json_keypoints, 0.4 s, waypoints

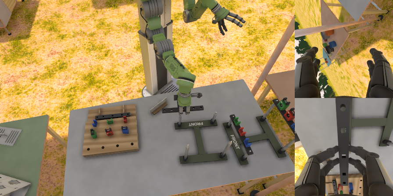R 548 -414 175, 0 0 -100, 78 -62 0, 19, tips 19 -17 145, 18 18 145, -18 17 145, -18 -18 145. L 407 195 312, 73 26 -63, -66 3 -75, 126, tips 18 74 147, 18 -74 147, -18 -74 147, -18 74 147. Base. Camera 914 -895 1139, -48 33 -81, 66 74 -9
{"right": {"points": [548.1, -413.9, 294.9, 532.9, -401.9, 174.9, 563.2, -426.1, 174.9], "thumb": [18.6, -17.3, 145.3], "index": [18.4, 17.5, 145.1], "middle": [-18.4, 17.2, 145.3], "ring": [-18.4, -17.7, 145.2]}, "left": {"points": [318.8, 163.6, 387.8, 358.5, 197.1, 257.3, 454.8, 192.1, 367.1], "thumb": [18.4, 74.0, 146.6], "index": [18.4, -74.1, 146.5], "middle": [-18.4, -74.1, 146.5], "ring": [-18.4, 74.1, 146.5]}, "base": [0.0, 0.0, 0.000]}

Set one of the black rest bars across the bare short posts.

{"right": {"points": [617.1, -355.7, 281.7, 608.1, -348.2, 161.6, 627.1, -363.3, 161.7], "thumb": [18.5, 3.6, 135.8], "index": [18.4, -11.9, 130.9], "middle": [-18.4, -12.5, 130.5], "ring": [-18.4, 12.6, 130.1]}, "left": {"points": [318.8, 164.3, 387.7, 358.6, 197.8, 257.2, 454.8, 192.7, 367.0]}, "base": [0.1, -0.1, 0.000]}
